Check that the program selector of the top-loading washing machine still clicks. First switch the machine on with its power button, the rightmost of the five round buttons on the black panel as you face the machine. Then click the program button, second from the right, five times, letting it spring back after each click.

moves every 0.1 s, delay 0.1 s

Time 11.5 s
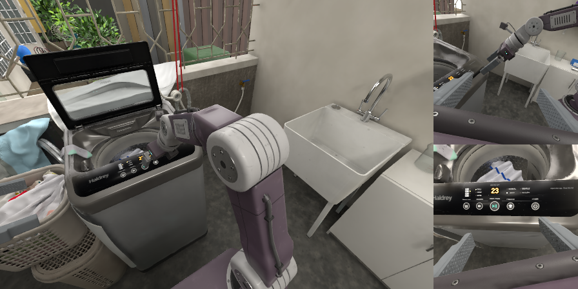C542 R448625372458581540569500572110e513546297 L410582300564532569574499432110e426546236

done
